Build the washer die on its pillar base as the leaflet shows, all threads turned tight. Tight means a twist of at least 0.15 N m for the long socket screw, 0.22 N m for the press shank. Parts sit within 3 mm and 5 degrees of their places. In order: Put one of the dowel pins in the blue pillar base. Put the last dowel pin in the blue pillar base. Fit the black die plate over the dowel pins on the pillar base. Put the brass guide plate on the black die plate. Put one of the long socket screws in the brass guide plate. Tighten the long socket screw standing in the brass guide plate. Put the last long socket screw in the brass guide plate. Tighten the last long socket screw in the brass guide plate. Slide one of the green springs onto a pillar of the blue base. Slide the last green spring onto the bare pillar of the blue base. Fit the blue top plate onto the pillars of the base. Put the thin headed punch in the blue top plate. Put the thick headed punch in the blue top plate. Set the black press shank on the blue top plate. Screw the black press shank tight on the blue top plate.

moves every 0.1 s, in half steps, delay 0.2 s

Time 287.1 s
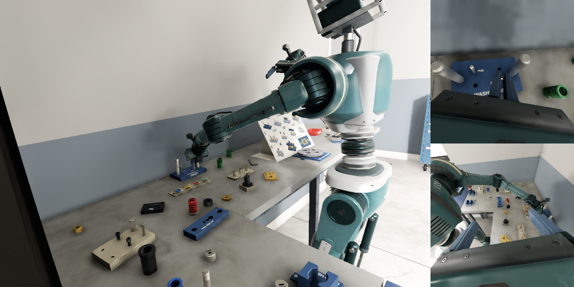C514 R572500540439544434424489564110e644540579 L462601553472570565592500539007e497538449

L502522498498500498500
L503530496
L505532497496500497500
L505538495495500495500
L505546495
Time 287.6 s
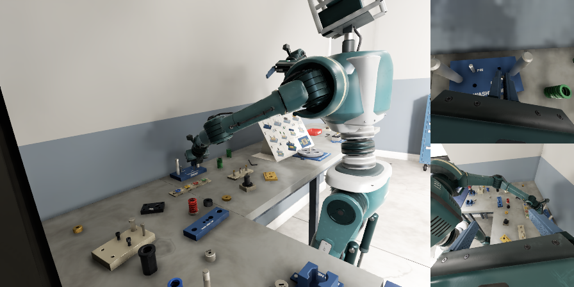C514 R573500539439544434424489564110e644540579 L462603553472569566592500540007e497539449

L507548495492500497500
L507548493
L507542493493502495500
L507542493
hold
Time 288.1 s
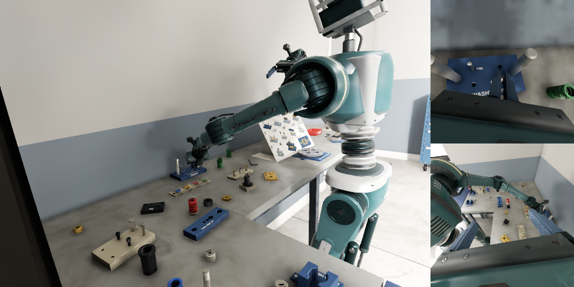C514 R573500539439544434424489564110e644540579 L462605553472569566592500540007e498540450

hold
hold
L505530495492500497500
L505518497494500497500
L503510496496500497500
L502504498498500500500
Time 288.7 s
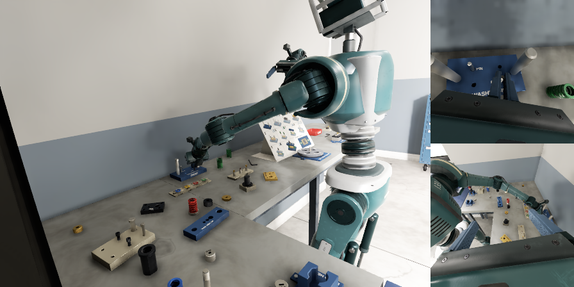C514 R573500539439544434424489564110e644540579 L462605553472570566592500539007e498540450

L502500498
L502498498
hold
L500496498
hold
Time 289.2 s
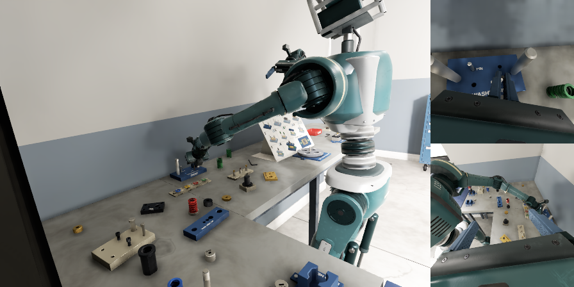C514 R572500540439544434424489564110e644540579 L462605553472570566592500539007e498539449

hold
L502496498500500500510
L502496498500500500509
hold
L498500500
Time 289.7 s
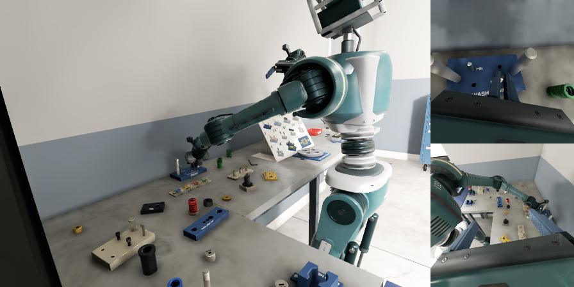C514 R572500540439544434424489564110e644540579 L462605553472570566592500539016e498539449

hold
hold
hold
L500490500e494488499
L500482500
L500474500
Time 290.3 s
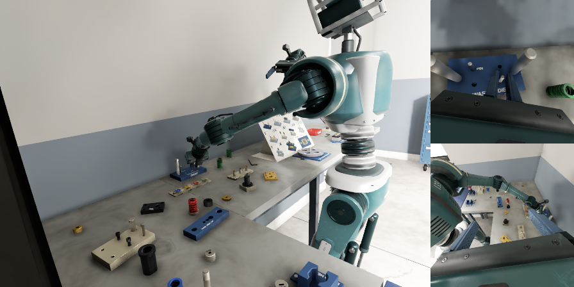C514 R572500540439544434424489564110e644540579 L462605553472570566592500539016e497538449

L501468494500498498500
L498460471499494496500
L494458445497486492500
L492470418496480487500
L490486400496476483500
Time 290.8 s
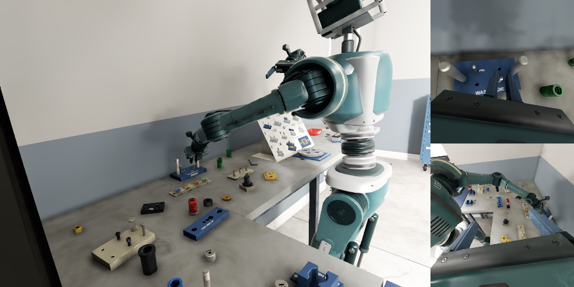C514 R572500540439544434424489564110e644540579 L462596548471571564590498543016e494533441

L489494393496476483500
L491496392494476483500
L491494394494474483500e501472421
L491494392494474483500
L491494392494474483500
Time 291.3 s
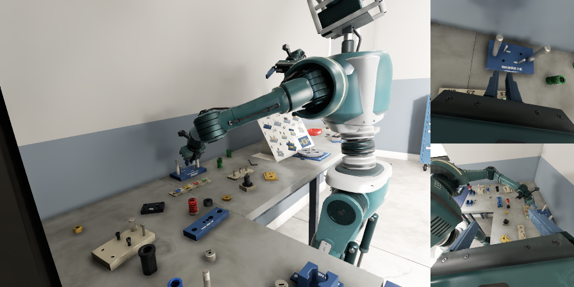C514 R572500540439544434424489564110e644540579 L459591521469578554577488562016e492528417

L489496391494474485500
L489496393496472487500
L491494394496472487500
L491492394496472487500
L491494394495472489500
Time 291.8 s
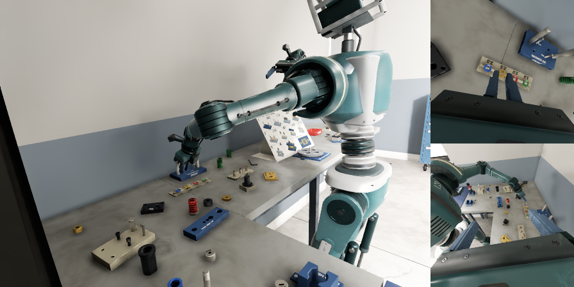C514 R572500540439544434424489564110e644540579 L456590490468585542556481581016e497521396

L491494396494474489500
L492494404495476489500
L493496422497480492500
L496498447497486493500
L498498473
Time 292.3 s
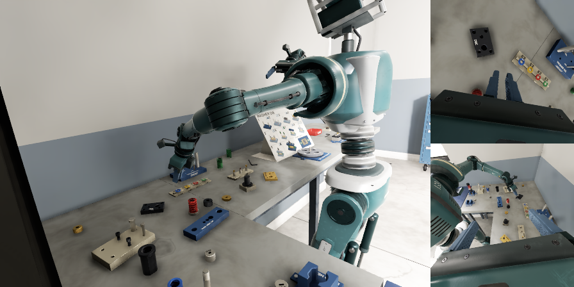C514 R572500540439544434424489564110e644540579 L454588462468590530532480593016e505513382

hold
hold
B500500499
L500500500500498500500 B499499492
B499498480
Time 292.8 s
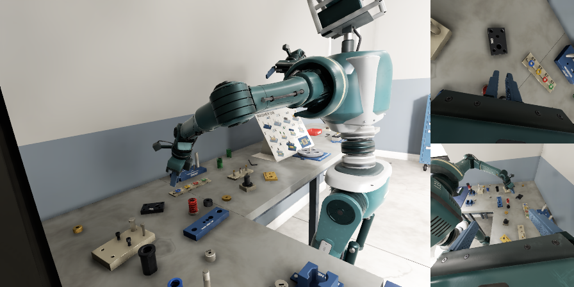C514 R572500540439544434424489564110e645540579 L453587457468591528528481594016e506512380

B499497466
B498496452
B498494443
B498493435
B497493430
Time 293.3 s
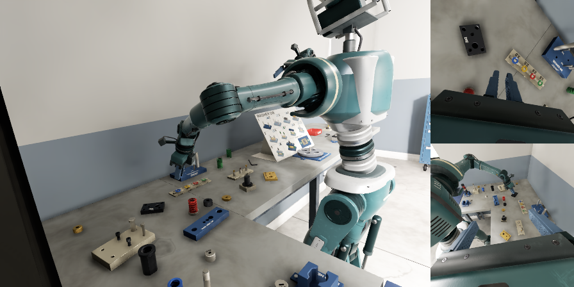C514 R586500546430544444434489574110e664540574 L457588481473591532540481590016e498512398

B497494429
B497494432
B498494436
B498494443
B498495454
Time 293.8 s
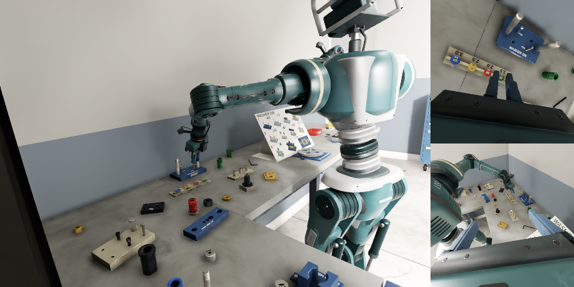C514 R614500552418544465456489589110e696540559 L472587524482591538562481576016e489512433

B499497466
B499498479
hold
hold
hold
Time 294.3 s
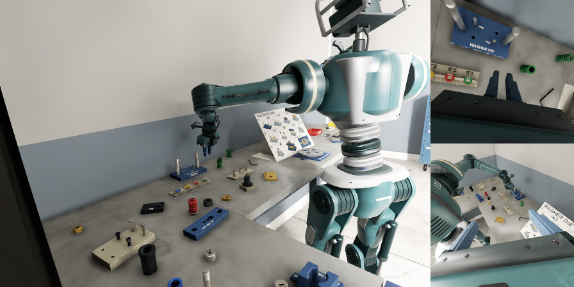C514 R627500552414544474466489594110e709540550 L482587541486591540570481568016e489512448

hold
hold
hold
hold
L488504482498494498540
L473506462495488493540
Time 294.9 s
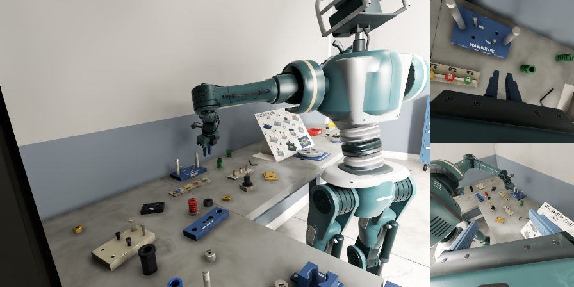C514 R626500552414544474466489593110e708540550 L482587540486591540570481568016e489512447

L460508440493484491540
L452512426492480489540
L445514419492476489538
L445514417492476489500
L445514417490476488500
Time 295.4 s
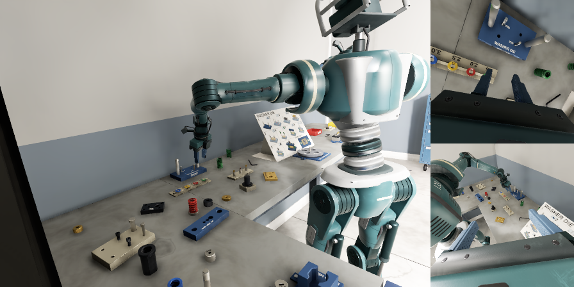C514 R626500552414544474466489593110e708540550 L471590523488594531556480581052e491507439

L445512417490476488500
L445512417490476488500
L445512417490476488500
L446514415489476490500
L446514415489474492500
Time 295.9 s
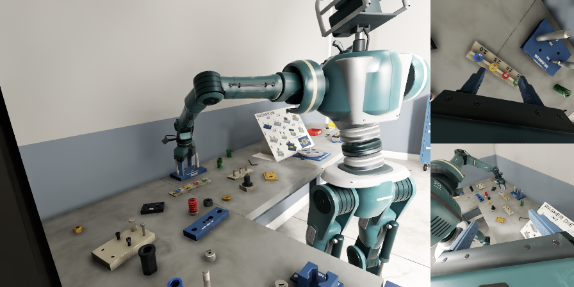C514 R626500552414544474466489593110e708540550 L455594500493598520533484593072e493503433

L444512415489474492500
L443512417489474492500
L445514417487474494500
L447514420487476494500
L449516420489476492500
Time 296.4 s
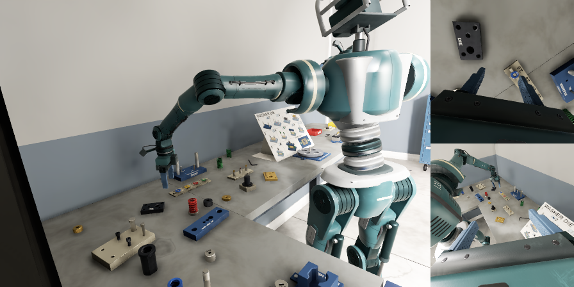C514 R626500552414544474466489593110e708540550 L439597477497600508508492599072e493503434

L453520431491480495500
L468528453492486497500
L483532475496492499500
L493520491
hold
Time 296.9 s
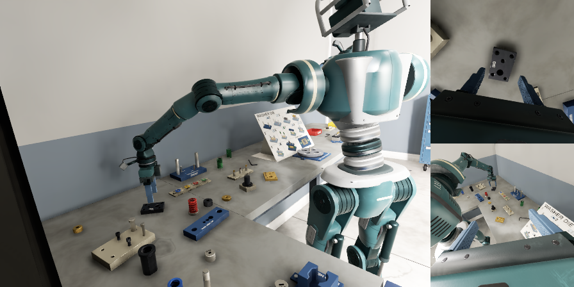C514 R626500552414544474466489593110e708540550 L429604461501600500492500600072e490510442

hold
hold
hold
L500516502
L500532502
L502536502
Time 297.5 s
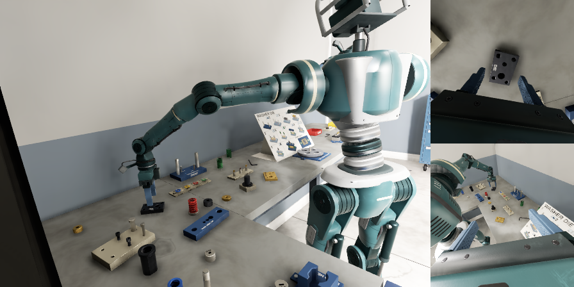C514 R626500552414544474466489593110e708540550 L429606461500600500492500600072e490511443

L500532500
L500526500
L500522500
L500512500
hold
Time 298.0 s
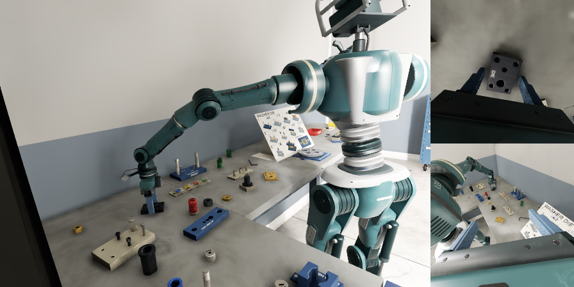C514 R626500552414544474466489593110e708540550 L429614461500600500491500600072e489517447

L500500500
L500500500500500500460
L500500500500500500460
L500500500500500500460
L500500500500500500460
L500500500500500500490
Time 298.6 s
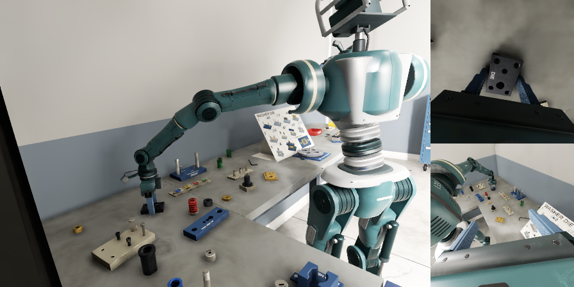C514 R626500552414544474466489593110e708540550 L429615461500600500492500600056e489517448

L500500500500500500490
L500500500500500500490
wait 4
L500496500
L500490500
L500484500
L500474500
L501448504
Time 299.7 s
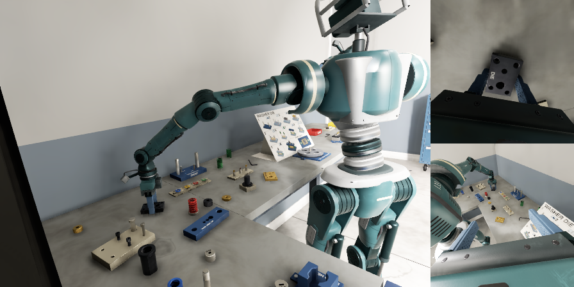C514 R626500552414544474466489593110e708540550 L429614461501600500492500600056e489516447

L505420511500498500500
L510410532500492500500
L516418555500488500500e509476467
L520432574500484500500
L522442584502482500500
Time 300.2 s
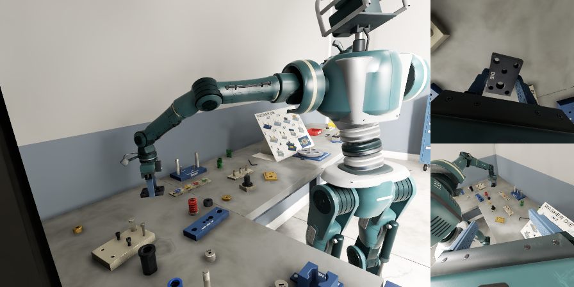C514 R626500552414544474466489593110e708540550 L431595468500600499487501599056e491507438

L526454589500480500500
L527458593500480500500
L527460593502480498500
L527460591502480498500
L527460591500480500500
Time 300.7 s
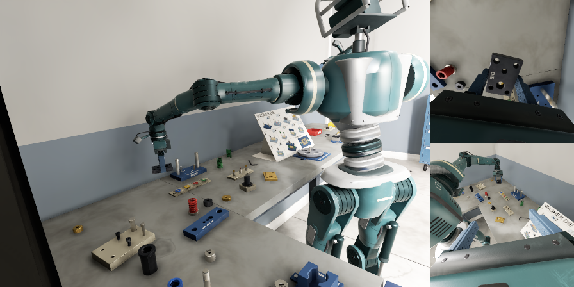C514 R626500552414544474466489593110e708540550 L438582493500600500468500595056e490509442

L527460593500480500500
L527462593500480500500e491514559
L527466591500480500500e495508564
L527470591500480500500e498506570
L528478589500480500500
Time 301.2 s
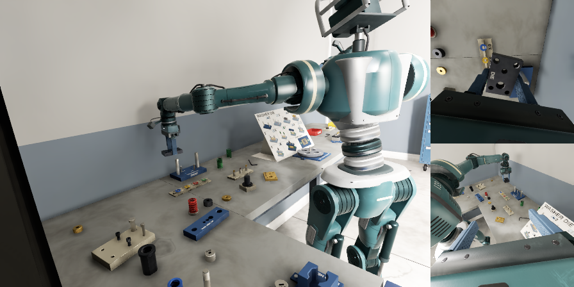C514 R626500552414544474466489593110e708540550 L445572519501600499450501587056e488513457

L527490591500480500500
L526506587500482500500
L523526578502484500500
L517544563502486502500
L512560544500490500500
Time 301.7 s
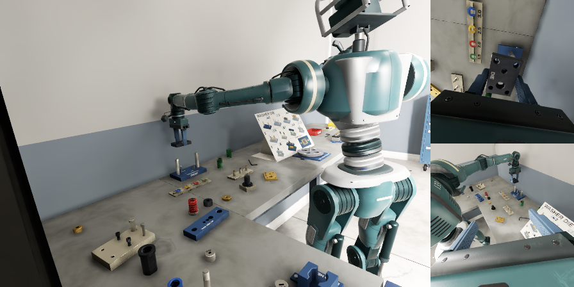C514 R626500552414544474466489593110e708540550 L452573543501600500436501576056e491516478

L508568527500494500500
L506572515
L503568507
L500554500
L500534500
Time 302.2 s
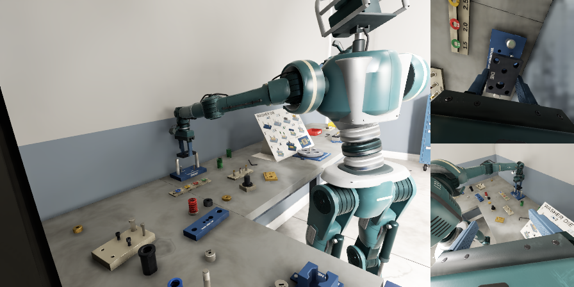C514 R626500552414544474466489593110e708540550 L455592550501600500431501573056e495524488

L500520500
L500508500
L500500498500498500500
hold
hold
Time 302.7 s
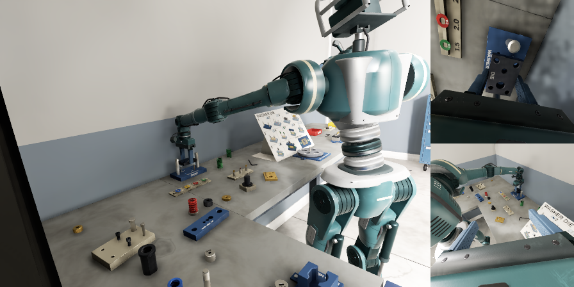C514 R626500552414544474466489593110e708540550 L455598550501600500431501573056e497527490

hold
L500496500
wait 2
L500502502
L500508502498500502500
L500510502
L500506500
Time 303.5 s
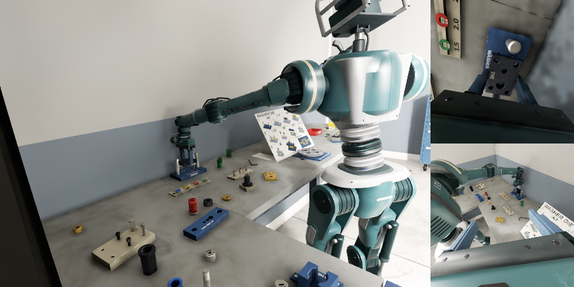C514 R626500552414544474466489593110e708540550 L454600550500600499431501572056e497527491

L500506500
L500508500
L500516500
L500524500
L500526500
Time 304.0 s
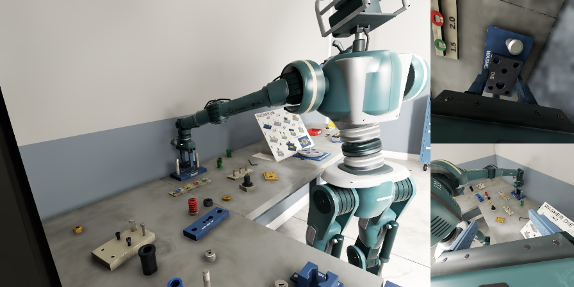C514 R626500552414544474466489593110e708540550 L454603550500600499431501572056e499529494

L500524500
L500516498
L500506500
L498500500
hold
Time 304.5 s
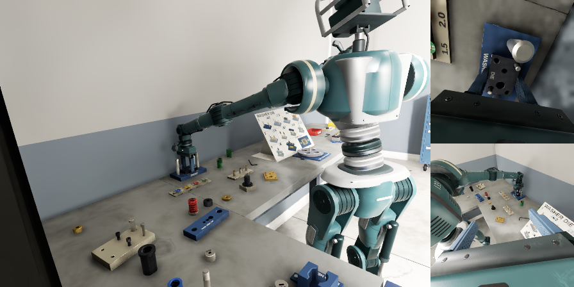C514 R626500552414544474466489593110e708540550 L454609550500600499431501572056e502532497

hold
hold
L500498500
L500496498
L505496493500500502500
L514496484
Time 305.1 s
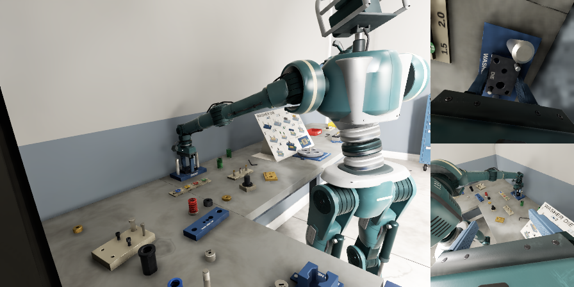C514 R626500552414544474466489593110e708540550 L454609550500600499431501572056e501532496

L522496477
L526496471
L524496471
L524496475
L524496475
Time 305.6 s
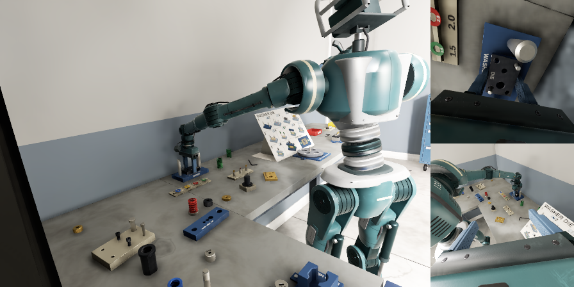C514 R626500552414544474466489593110e708540550 L459609546498600500431499572056e495531484

L522496477
L514496484
hold
hold
L502496498
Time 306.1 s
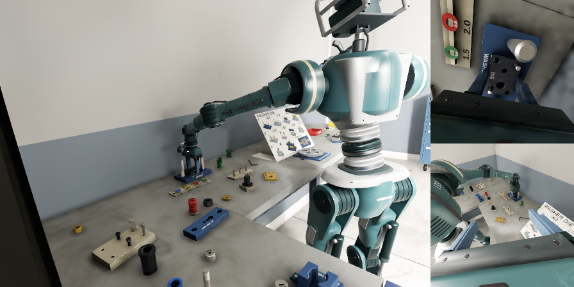C514 R626500552414544474466489593110e708540550 L462609542499600500431499572056e493529478

L500500500498500498510
L500500500500500498508
hold
hold
hold
hold
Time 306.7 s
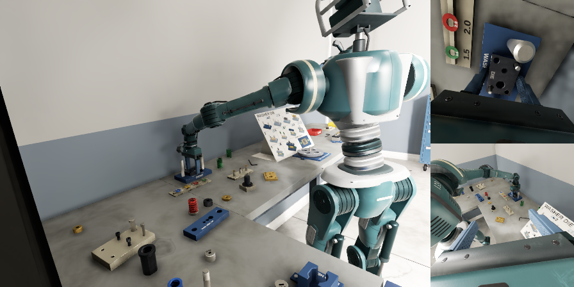C514 R626500552414544474466489593110e708540550 L462609542500600500431500572064e493529478

L500494500
L500486500
L500480500
L500470500
L502444500500502500500
L510420499500504500500
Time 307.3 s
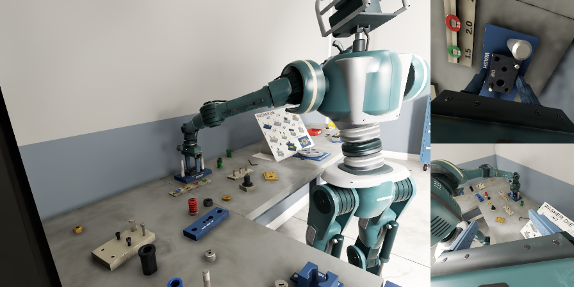C514 R626500552414544474466489593110e708540550 L462606542500600499431500572064e492528477

L533414499500514500500
L559420496498526500500
L581442496498536500500
L598466494500544500500
L606486493500548498500
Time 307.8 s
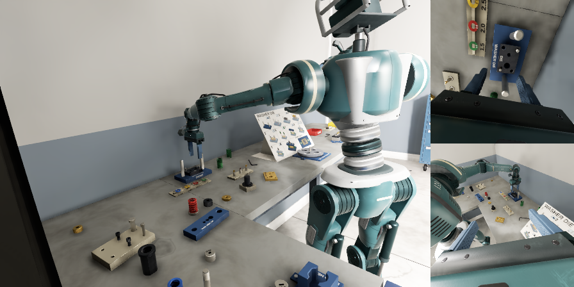C514 R626500552414544474466489593110e708540550 L471585542499600499442500582064e489520469

L608496493498550498500
L610500496498550498500
L610502496498548498500
L610502496500548498500
L608502495500548500500
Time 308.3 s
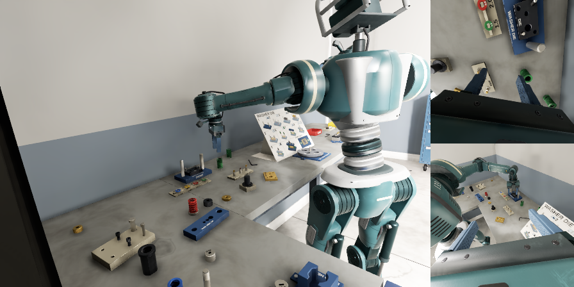C514 R626500552414544474466489593110e708540550 L501582540499600499485501599064e489519467

L608502493498550500500e505508533
L608502493498548498500
L608500495500548498500
L606502495500548498500
L604504495498546498500
